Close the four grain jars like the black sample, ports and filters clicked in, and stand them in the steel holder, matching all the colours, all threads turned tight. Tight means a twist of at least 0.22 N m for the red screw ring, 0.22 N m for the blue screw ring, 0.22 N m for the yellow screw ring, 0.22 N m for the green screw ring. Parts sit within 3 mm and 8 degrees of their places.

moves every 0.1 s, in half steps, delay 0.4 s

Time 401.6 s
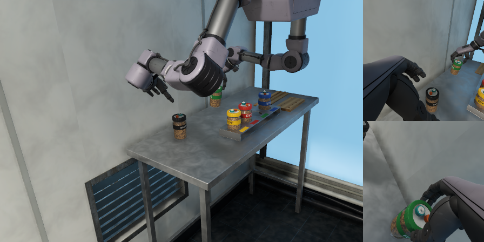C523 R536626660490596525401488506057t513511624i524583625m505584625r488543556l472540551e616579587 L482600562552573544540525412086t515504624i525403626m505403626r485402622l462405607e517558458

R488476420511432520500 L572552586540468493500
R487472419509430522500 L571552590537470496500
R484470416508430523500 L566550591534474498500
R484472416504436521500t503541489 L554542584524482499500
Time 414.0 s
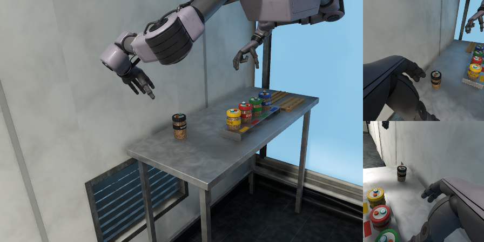C523 R576596661500591458400500501088t515495624i525598626m505599625r489540566l473538559e669532648 L465589540549586511517503401086t515504624i525403626m505403625r485403622l462406607e492529448

hold
hold
hold
hold
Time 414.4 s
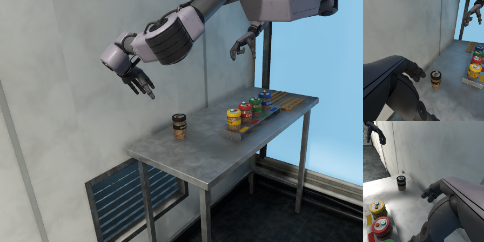C523 R574589665499587451400500501088t515495624i525598626m505599625r489540566l473538559e667531651 L465589540549586511517502401086t515504624i525403626m505403625r485403622l462406607e492529448

hold
hold
hold
hold
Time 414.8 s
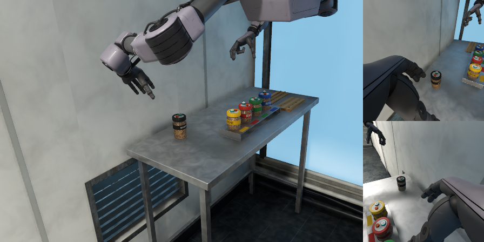C523 R574589665499587450400500502088t515495624i525598626m505599625r489540566l473538559e667531651 L465589540549586511517502401086t515504624i525403626m505403625r485403622l462406607e492529448

hold
hold
hold
hold
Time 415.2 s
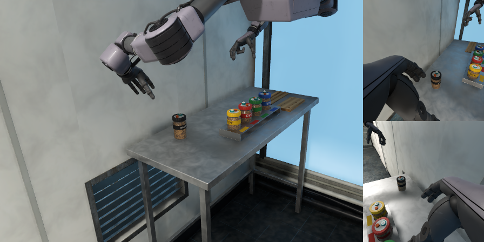C523 R574589665499587450400500502088t515495624i525598626m505599625r489540566l473538559e667531651 L465589540549586511517502401086t515504624i525403626m505403625r485403622l462406607e492529448

done
